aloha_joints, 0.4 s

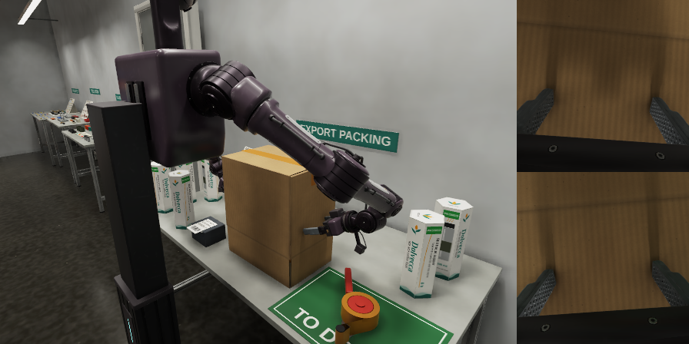R joints 31 48 -54 61 -67 41 -8, 433 -201 212, -1 91 -42, -100 -2 0, 110. L joints 43 58 -85 76 -31 49 19, 422 188 214, 2 -91 -42, 100 2 0, 110. Torso joints 947. Base. Camera -332 -780 725, 62 72 -32, 75 -66 -3
[0.745, 1.012, -1.480, 1.333, -0.541, 0.851, 0.332, 1.00, 0.538, 0.833, -0.936, 1.068, -1.178, 0.710, -0.143, 1.00, 0.947, 0.000, 0.000, 0.000]

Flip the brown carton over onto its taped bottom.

[0.722, 1.014, -1.450, 1.342, -0.524, 0.900, 0.345, 1.00, 0.542, 0.825, -0.933, 1.065, -1.202, 0.767, -0.154, 1.00, 0.946, 0.000, 0.000, 0.000]
